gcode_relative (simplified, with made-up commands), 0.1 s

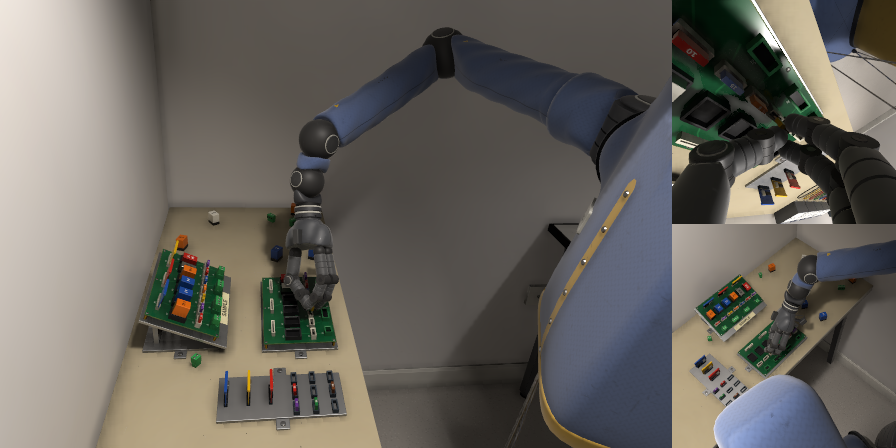R 617 -124 62, -27 51 -82, -92 13 38, 0, tips 0 -8 175, 15 10 178, -15 5 176. Base. Camera 312 746 748, 25 -84 -47, -94 -32 7

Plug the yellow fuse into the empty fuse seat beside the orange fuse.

G91 G1 X-0.1 Y-0.2 Z-1.9 A0.0 B0.0 C0.0 S0.3
